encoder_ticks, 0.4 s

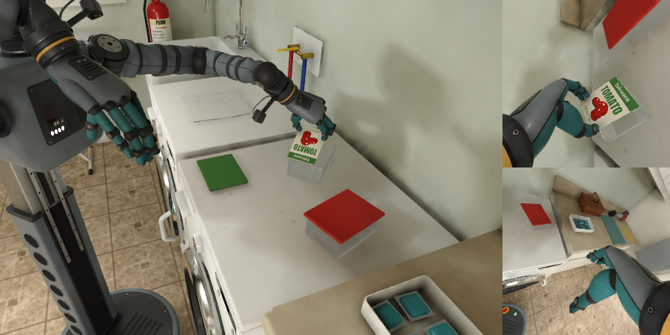R joints 125 43 -76 126 -84 101 -96, 347 -92 355, 0 0 -100, 100 0 0, 96, tips 15 -12 123, 21 106 124, 4 106 125, -13 107 122, -28 104 102. L joints 57 64 -54 95 37 -71 14, 529 416 150, 3 53 -85, -100 7 0, 61, tips 15 -9 125, 24 -84 125, 7 -86 125, -10 -42 56, -22 -42 51. Torso joints 768. Camera 724 -445 646, -33 74 -58, 91 41 1
3465,2536,1184,3485,1090,3197,953,96,15,-12,123,21,106,124,4,106,125,-13,107,122,-28,104,102,2702,2779,1438,3123,2466,1236,2212,61,15,-9,125,24,-84,125,7,-86,125,-10,-42,56,-22,-42,51,768

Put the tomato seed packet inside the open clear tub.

3464,2537,1183,3485,1090,3197,952,96,15,-12,123,21,106,124,4,106,125,-13,107,122,-28,104,102,2673,2805,1430,3033,2410,1330,2163,47,16,-19,124,24,-81,125,6,-79,124,-10,-42,56,-21,-42,51,768
